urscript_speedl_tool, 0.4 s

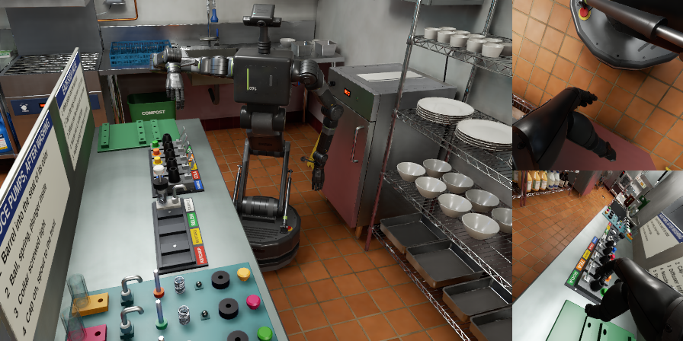R -337 614 1652, -4 100 -5, 26 -4 -96, 52, tips 15 13 125, 23 80 126, 6 80 125, -10 40 66, -21 39 59. L 400 1277 2102, 12 68 72, 11 -73 67, 96, tips 15 12 123, 21 -106 124, 4 -106 125, -13 -107 122, -28 -104 102. Base. Camera 1705, 1 50 87, 100 -2 0

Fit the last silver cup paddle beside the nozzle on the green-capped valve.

speedl(in_tool([0.011, -0.028, -0.005, 0.00, 0.00, 0.00]), a=5) # right
rq_move(119) # right
set_thumb([0.000, 0.000, 0.000]) # right
set_index([0.000, 0.000, 0.000]) # right
set_middle([0.000, 0.000, 0.000]) # right
set_ring([0.000, 0.000, 0.000]) # right
set_little([0.000, 0.000, 0.000]) # right
speedl(in_tool([0.000, 0.000, 0.000, 0.00, 0.00, 0.00]), a=5) # left
rq_move(0) # left
set_thumb([0.000, 0.000, 0.000]) # left
set_index([0.000, 0.000, 0.000]) # left
set_middle([0.000, 0.000, 0.000]) # left
set_ring([0.000, 0.000, 0.000]) # left
set_little([0.000, 0.000, 0.000]) # left
set_base([0.000, 0.000, 0.000])
